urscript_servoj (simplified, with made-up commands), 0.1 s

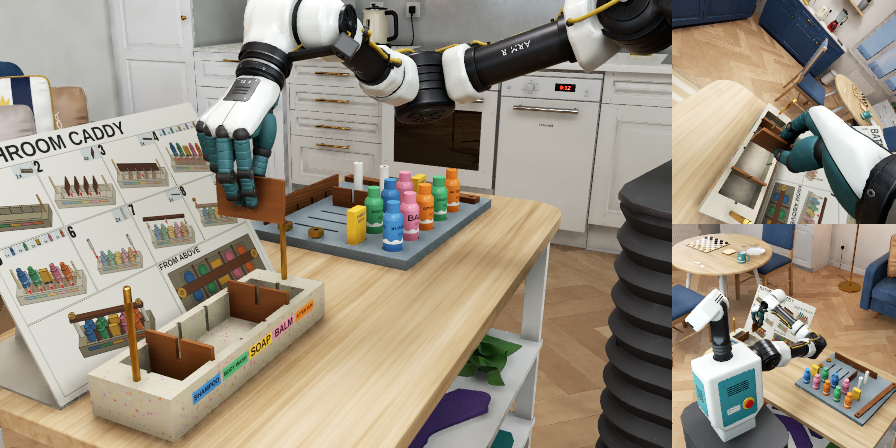R joints 22 67 107 73 -74 -1, 508 -461 200, 4 2 -100, 95 32 4, 0, tips 15 39 124, 23 53 126, 8 53 125, -10 43 56, -22 42 51. Torso joints 294. Base. Camera 1008 158 429, -69 -65 -32, -69 73 -1
servoj([0.3810, 1.1705, 1.8758, 1.2723, -1.2867, -0.0234])
rq_move(255)
set_thumb([0.015, 0.039, 0.124])
set_index([0.023, 0.053, 0.126])
set_middle([0.008, 0.053, 0.125])
set_ring([-0.010, 0.043, 0.056])
set_little([-0.022, 0.042, 0.051])
set_torso([0.294])
set_base([0.000, 0.000, 0.0000])

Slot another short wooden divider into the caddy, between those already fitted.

servoj([0.3761, 1.1771, 1.8762, 1.2766, -1.2777, -0.0225])
set_thumb([0.018, 0.059, 0.116])
set_index([0.021, 0.041, 0.121])
set_middle([0.006, 0.044, 0.120])
set_base([0.000, 0.000, 0.0418])
